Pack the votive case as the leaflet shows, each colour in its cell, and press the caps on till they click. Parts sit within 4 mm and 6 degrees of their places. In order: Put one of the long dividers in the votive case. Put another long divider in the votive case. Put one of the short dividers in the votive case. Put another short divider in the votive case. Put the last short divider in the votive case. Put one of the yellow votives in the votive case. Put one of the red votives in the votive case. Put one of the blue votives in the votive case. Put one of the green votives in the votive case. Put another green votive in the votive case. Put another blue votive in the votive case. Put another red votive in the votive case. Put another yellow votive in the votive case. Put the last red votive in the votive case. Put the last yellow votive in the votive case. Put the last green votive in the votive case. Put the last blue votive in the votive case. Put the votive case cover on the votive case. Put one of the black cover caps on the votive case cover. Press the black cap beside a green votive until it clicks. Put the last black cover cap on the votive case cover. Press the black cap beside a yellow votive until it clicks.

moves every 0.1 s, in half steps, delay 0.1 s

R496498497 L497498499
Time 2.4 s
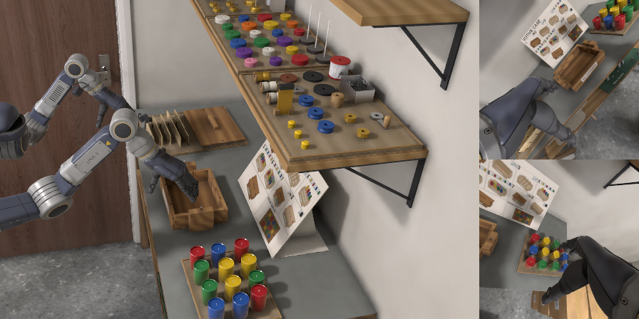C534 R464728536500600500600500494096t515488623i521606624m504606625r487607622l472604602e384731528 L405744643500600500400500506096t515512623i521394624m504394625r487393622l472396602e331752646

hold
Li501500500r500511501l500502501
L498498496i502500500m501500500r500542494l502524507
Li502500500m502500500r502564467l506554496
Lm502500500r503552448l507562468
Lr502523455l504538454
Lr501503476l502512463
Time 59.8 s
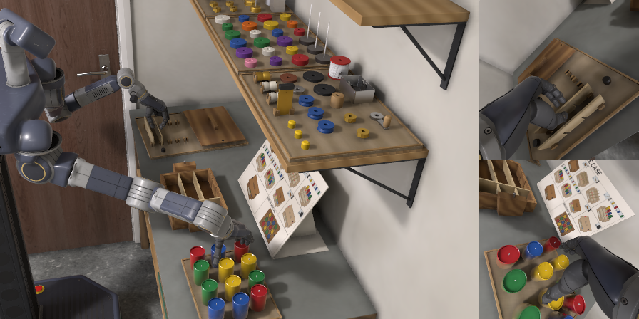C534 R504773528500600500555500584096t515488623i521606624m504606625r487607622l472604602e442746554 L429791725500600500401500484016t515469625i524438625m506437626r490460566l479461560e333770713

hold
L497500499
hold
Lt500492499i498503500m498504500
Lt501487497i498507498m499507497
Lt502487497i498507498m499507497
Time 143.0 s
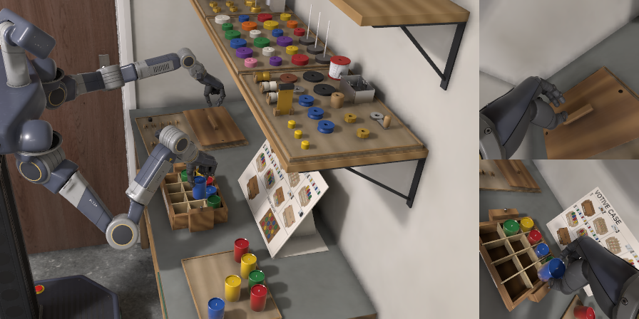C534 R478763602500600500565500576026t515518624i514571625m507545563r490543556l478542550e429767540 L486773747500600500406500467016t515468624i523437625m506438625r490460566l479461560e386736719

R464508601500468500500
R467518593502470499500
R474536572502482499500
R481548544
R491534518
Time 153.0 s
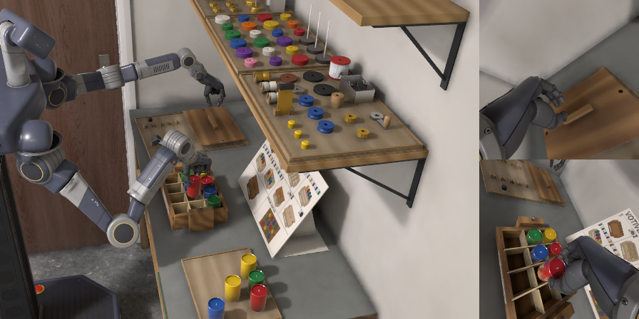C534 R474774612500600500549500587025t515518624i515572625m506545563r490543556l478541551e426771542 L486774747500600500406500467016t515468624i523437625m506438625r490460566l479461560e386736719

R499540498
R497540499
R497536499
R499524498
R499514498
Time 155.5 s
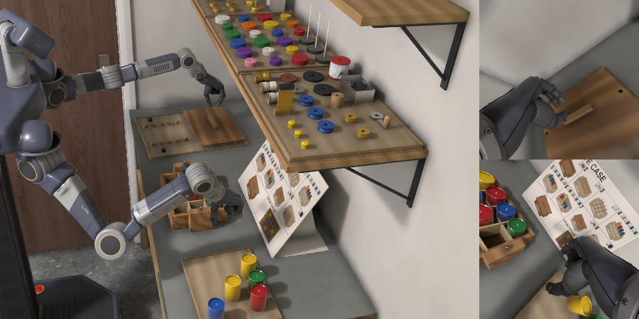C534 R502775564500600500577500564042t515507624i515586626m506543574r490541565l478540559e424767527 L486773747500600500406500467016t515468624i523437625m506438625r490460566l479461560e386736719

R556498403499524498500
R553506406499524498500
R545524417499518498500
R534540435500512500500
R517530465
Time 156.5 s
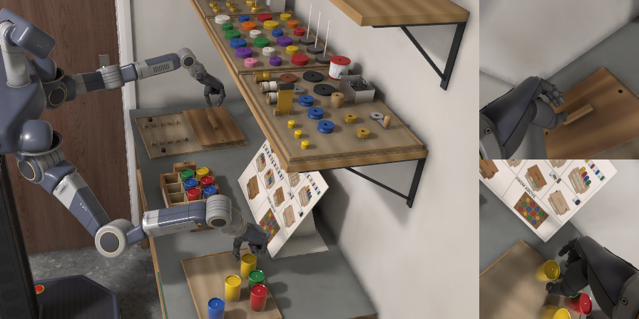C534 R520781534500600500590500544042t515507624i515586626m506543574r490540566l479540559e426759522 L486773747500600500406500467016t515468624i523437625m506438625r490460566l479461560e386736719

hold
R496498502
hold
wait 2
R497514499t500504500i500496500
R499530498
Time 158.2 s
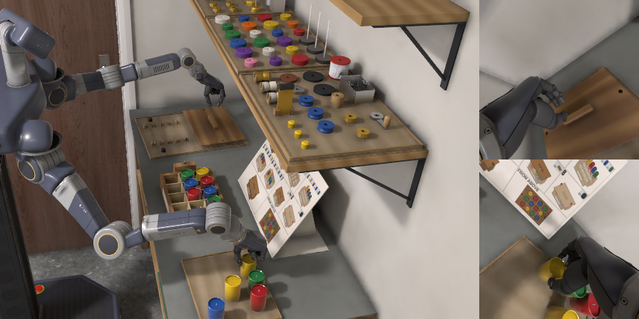C534 R520787534500600500590500544027t515517625i515574626m506543574r490540566l479540559e425762522 L486773747500600500406500467016t515468624i523437625m506438625r490460566l479461560e386736719

Rt501513498i502485497m500500497r500500497l500500497
R497492499t501517497i502482496
R497460499m500500497r500500497
R498426501t501518496i501482496m500500497r500500497l501501498
R498410501m500500497l501501498
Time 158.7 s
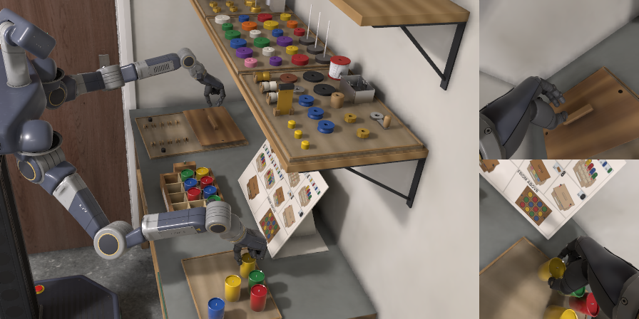C534 R520784534500600500590500544025t515518624i516572625m506543571r490540563l479540557e426761522 L486774747500600500406500467016t515468624i523437625m506438625r490460566l479461560e386736719

R495410504m500500497r500500497l501501498e523452489
R483422521498496501500m500500497r500500497l500500498
R468438544498492501500
R455464568500484500500m500500497r500501498l500500498
R445484584500476500500
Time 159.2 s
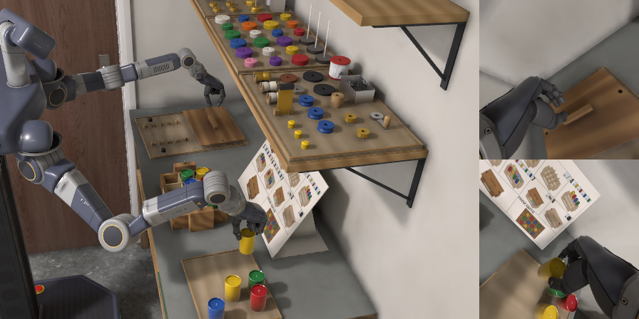C534 R517763539500600499588500547025t515519624i514572625m506543566r490540559l479541553e430753520 L486773746500600500406500467016t515468624i523437625m506438625r490460566l479461560e386736719

R440496588501474502500
R440498588501474502500m500501498r499501499l500501499
R441498590501474502500e497520517
R441498590502472499500
R440498588500472500500m500501500r500501499
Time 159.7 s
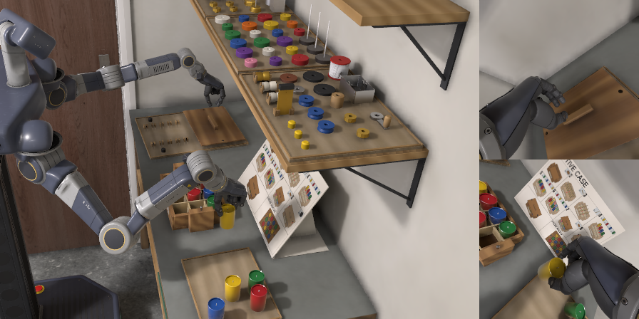C534 R501761562500600499575500566025t515519624i514572625m506544563r490541557l478541552e428760525 L486774747500600500406500467016t515468624i523437625m506438625r490460566l479461560e386736719

R440498588501474502500
R440498588501474502500
R442500587500474500500
R445510584500476500500
R449522575503480501500
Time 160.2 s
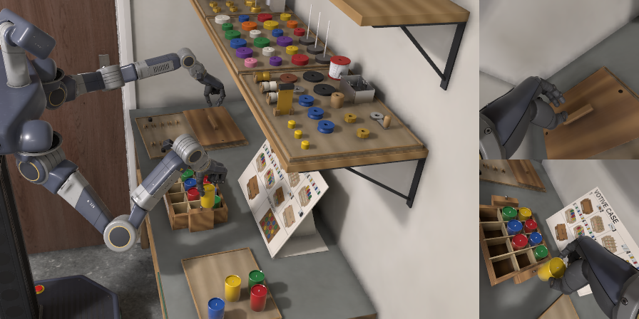C534 R484762589500600499555501584025t515519624i514572625m506545563r490542556l478542551e429765534 L486773747500600500406500467016t515468624i523437625m506438625r490460566l479461560e386736719

R466544549e482528513
R483558521500496500500t500517497r500501499
R495540503
hold
hold
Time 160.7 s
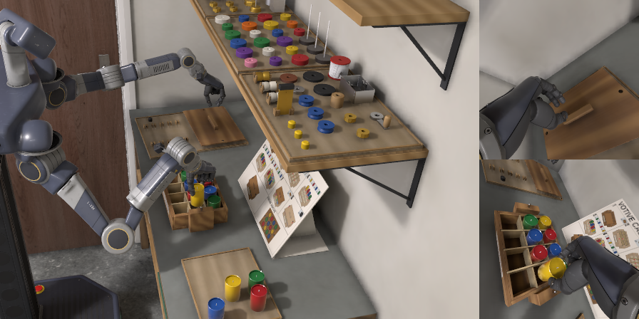C534 R478772598500600499548501588025t515518624i514572625m506545563r490543556l478542551e424771536 L486774747500600500406500467016t515468624i523437625m506438625r490460566l479461560e386736719

hold
hold
hold
R498498496
hold
hold
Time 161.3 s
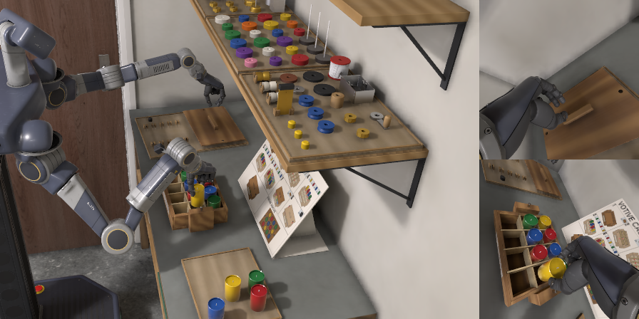C534 R478772598500600499548500588026t514518624i514572625m506545563r490543556l478542551e424771536 L486774747500600500406500467016t515468624i523437625m506438625r490460566l479461560e386736719

hold
R500506500
R501516502
R498532501
R497544499
R499548498
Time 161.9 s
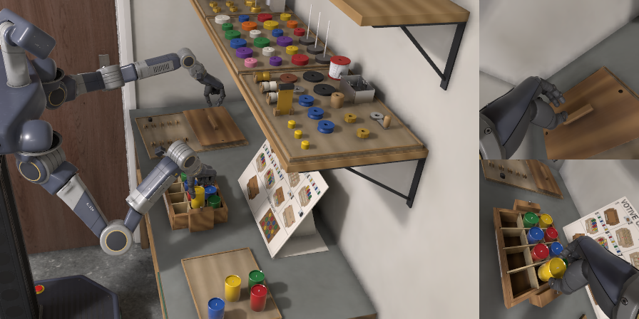C534 R478776599500600499548501588026t514518624i514572625m506545563r490543556l478542551e422773536 L486774747500600500406500467016t515468624i523437625m506438625r490460566l479461560e386736719

R499546498
R499532498
R499516498
hold
hold
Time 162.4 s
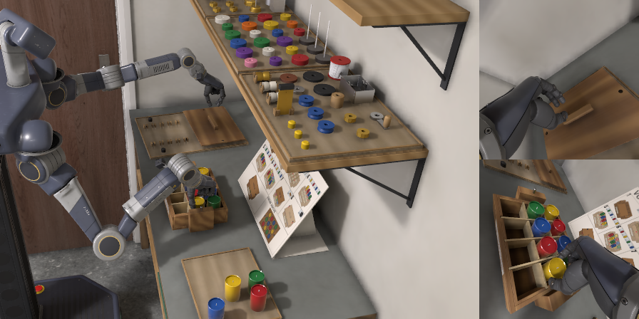C534 R478786599500600499548500588026t514518624i514572625m506545563r490543556l478542551e417778537 L486774747500600500406500467016t515468624i523437625m506438625r490460566l479461560e386736719

R497498499
hold
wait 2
Rt500509499i502491499
R497498499500498500500t500501500i500499500
Rt500498500i500501500
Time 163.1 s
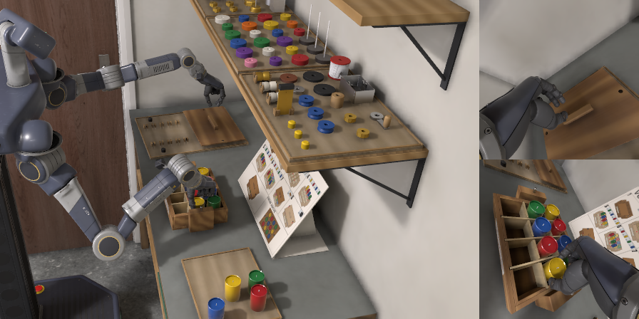C534 R478787599500600499548500588026t514518624i515572625m506545563r490543556l478542551e417778537 L486774747500600500406500467016t515468624i523437625m506438625r490460566l479461560e386736719

R498494496500498500500t500497500i499503500
R499472494t500497500i500504500
R505450487t500493500i500509500m500499503r500499502l500499501
R516450464502510499500t501492500i501510500m500499507r500497503l500498504
R528464438501520502500t501494500m500498508r500498506l500499503
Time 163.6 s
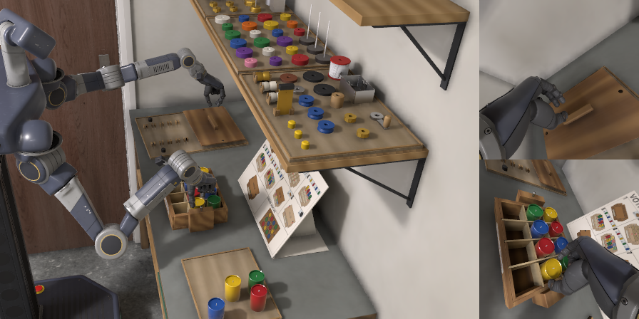C534 R479781597500600499547500588033t514513624i514578626m506545563r490542556l478541551e420775536 L486774747500600500406500467016t515468624i523437625m506438625r490460566l479461560e386736719

R538480418501530502500m500499507r500499504l501499505
R541494410500536500500l501499504
R543498409499538498500m500500503r500500502l501499504e491494471
R543500409500538500500r500500502l500500502e493492472
R543500409500538500500r500500502l500500502e496492478
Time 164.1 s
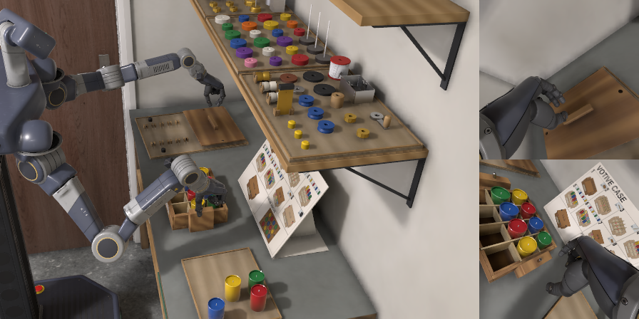C534 R489776577500600500570500572042t515507624i515586626m506543573r490540562l479539558e419773530 L486773747500600500406500467016t515468624i523437625m506438625r490460566l479461560e386736719

R543500409499538498500r500500502e498490481
R543498409499538498500r500500502
R543498409499538498500r500500502
R543498409500538500500
R543500409500538500500
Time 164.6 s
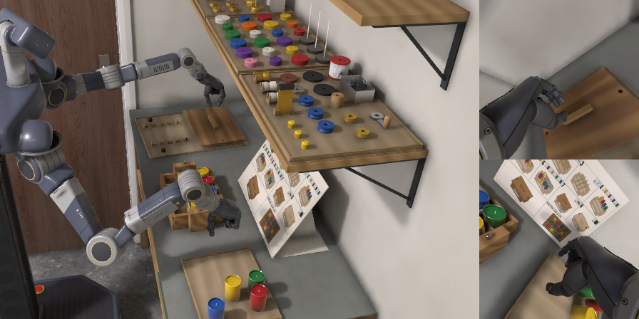C534 R502776552500600500591500543042t515507624i515586626m506543574r490540565l479539560e419770524 L486773747500600500406500467016t515468624i523437625m506438625r490460566l479461560e386736719

R542498411499538498500
R542498411499538498500
R541498410499538498500
R541500410498538501500e519466484
R544498411498538501500e522460485
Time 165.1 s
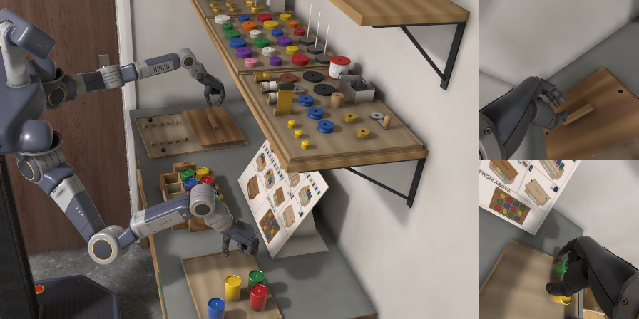C534 R514776527500600501600500508042t515507624i515586626m506543574r490540566l479539560e422765521 L486773747500600500406500467016t515468624i523437625m506438625r490460566l479461560e386736719

R542500411499536498500e523460492
R537516420499530498500e519466498
R531530434499524498500e515474499
R518524463
hold
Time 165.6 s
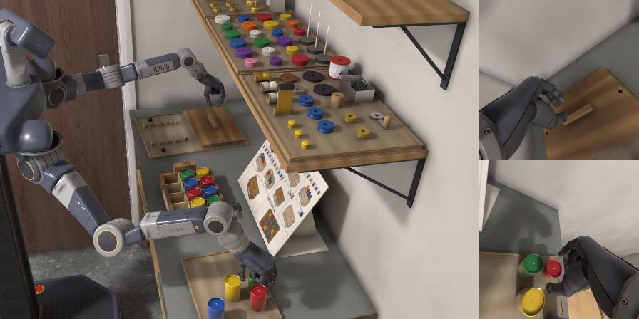C534 R525780505499600501597501477042t515507624i515586626m506543574r490540566l479539560e427755518 L486773747500600500406500467016t515468624i523437625m506438625r490460566l479461560e386736719

hold
R496498502
hold
hold
R496500502
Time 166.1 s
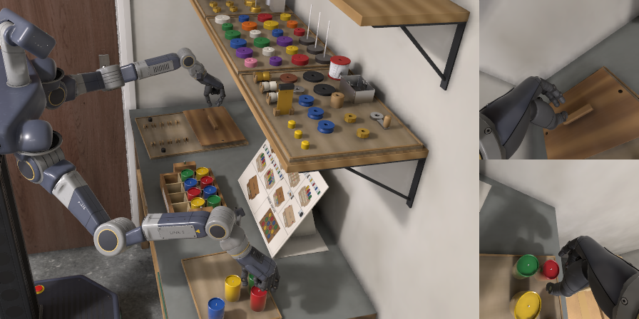C534 R526781503500600500597500476042t515507624i515586626m506543574r490540566l479539560e427755518 L486773747500600500406500467016t515468624i523437625m506438625r490460566l479461560e386736719

R497500504
R496500502500502500500
R498498501
R498498501500500500500
hold
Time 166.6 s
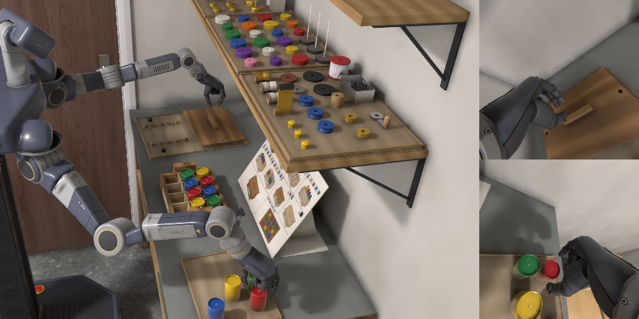C534 R526781504500600500597500476042t515507624i515586626m506543574r490540566l479539560e427755518 L486773747500600500406500467016t515468624i523437625m506438625r490460566l479461560e386736719

R498506501t500504500i500496500
R498520501
R498528501t500504500
R498524501t500504500i500496500
R498514501i500496500
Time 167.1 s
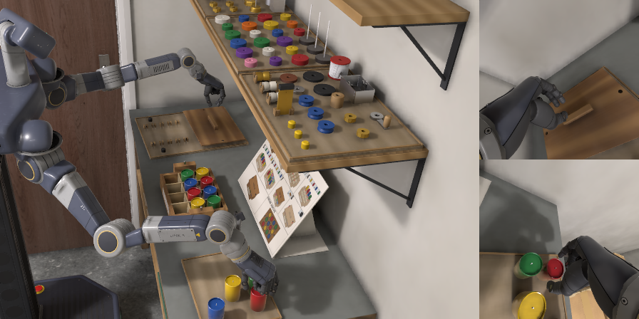C534 R526786504500600500597500476036t515512624i515581626m506543574r490540566l479539560e426757519 L486773747500600500406500467016t515468624i523437625m506438625r490460566l479461560e386736719

Rt500503500i500495500
Rt500504500i500495500
Rt500504500i500494500
Rt500504500i500494500
Rt500504500i500494500
